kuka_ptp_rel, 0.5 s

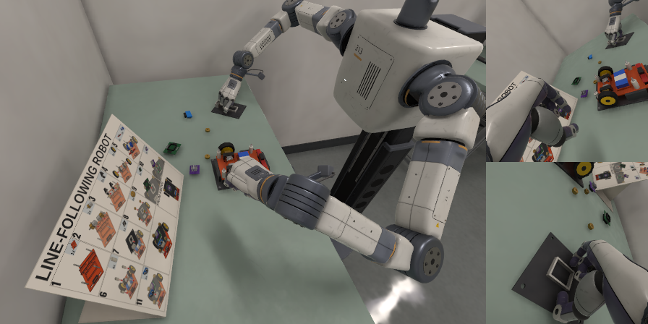R joints 39 85 -69 110 92 -28 -44, 447 -373 1, 17 -12 -98, 56 83 -1, 30, tips 16 16 107, 16 78 107, 6 44 74, -10 40 66, -21 39 60. L joints 33 40 -10 103 89 -82 -38, 537 210 188, 13 -31 -94, -36 87 -34, 11, tips 15 -29 124, 15 -66 126, 6 -43 75, -10 -40 65, -21 -39 59. Torso joints 722. Base. Camera 646 549 657, -20 -65 -73, -97 25 4

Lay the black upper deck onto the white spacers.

R: GRIP(18.9)
R: SET_thumb({thumb_x 1.0, thumb_y 7.3, thumb_z -1.1})
R: SET_index({index_x 1.2, index_y -9.1, index_z -0.2})
L: GRIP(11.0)
